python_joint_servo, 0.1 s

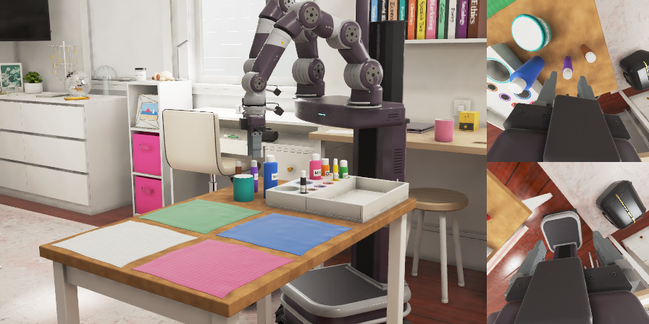R joints -16 9 30 120 0 22 16, 332 -110 160, 0 0 -100, 0 -100 0, 94. L joints 3 32 24 90 0 33 -12, 480 208 127, 1 0 -100, -16 -99 0, 42. Torso joints 659. Base. Camera 1255 1928 465, -39 -90 -19, -92 40 -2
right.servo_j([-0.281, 0.149, 0.520, 2.091, -0.001, 0.381, 0.281])
right.gripper.move(0.094)
left.servo_j([0.046, 0.566, 0.416, 1.564, 0.004, 0.582, -0.215])
left.gripper.move(0.042)
torso.move(0.659)
base.move(0.000, 0.000, 0.000)

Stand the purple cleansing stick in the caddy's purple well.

left.servo_j([0.046, 0.598, 0.432, 1.552, 0.005, 0.547, -0.216])
